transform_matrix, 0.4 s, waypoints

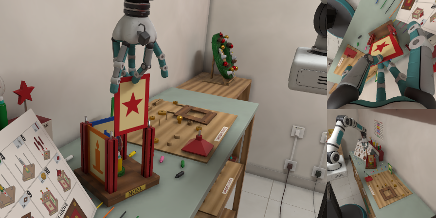R 519 421 332, 6 -6 -100, 96 -25 7, 0, tips 0 -7 146, 89 -29 145, 5 8 147, -6 6 148, -89 -29 145. Base. Camera 155 1086 526, 36 -87 -34, -91 -40 6
matrix: 0.258 0.964 0.060 0.519 0.965 -0.254 -0.057 0.421 -0.040 0.073 -0.997 0.332; gripper: 0.000; thumb: 0.000 -0.007 0.146; index: 0.089 -0.029 0.145; middle: 0.005 0.008 0.147; ring: -0.006 0.006 0.148; little: -0.089 -0.029 0.145
base: 0.000 0.000 0.000

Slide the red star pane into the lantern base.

matrix: 0.259 0.964 0.060 0.519 0.965 -0.255 -0.057 0.421 -0.040 0.072 -0.997 0.326; gripper: 0.023; thumb: 0.003 0.016 0.130; middle: -0.010 -0.011 0.130; ring: 0.012 -0.023 0.120; little: -0.090 -0.030 0.145
